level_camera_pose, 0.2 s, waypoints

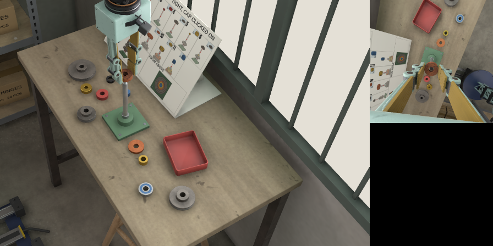R -84 1143 1095, 1 100 0, -73 1 -69, 41. Camera 1379, 6 78 62, 100 -7 0
R479786524501600500427501431041

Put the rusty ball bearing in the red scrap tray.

R483780522500600500433500426031
